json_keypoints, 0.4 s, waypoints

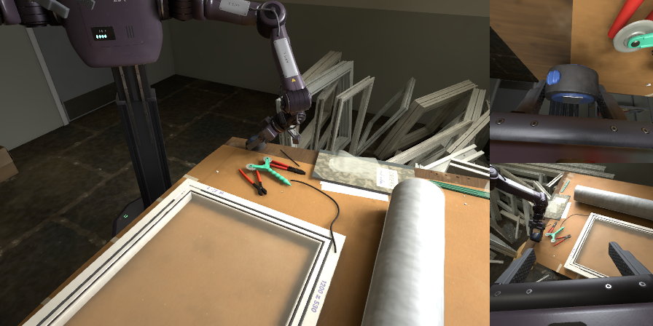R 411 -38 553, 26 78 -57, 95 -30 1, 110. L 269 421 50, -46 -53 -72, 75 -66 0, 71. Camera 1202 106 649, -78 23 -58, 29 96 0
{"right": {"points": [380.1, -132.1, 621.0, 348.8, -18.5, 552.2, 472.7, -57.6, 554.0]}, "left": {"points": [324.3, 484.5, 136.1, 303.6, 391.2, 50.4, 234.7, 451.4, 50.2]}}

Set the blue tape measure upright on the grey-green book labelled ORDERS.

{"right": {"points": [379.3, -132.4, 620.9, 348.1, -18.7, 552.2, 472.1, -57.8, 554.2]}, "left": {"points": [324.9, 489.3, 221.6, 313.9, 415.0, 119.5, 252.5, 468.6, 119.6]}}
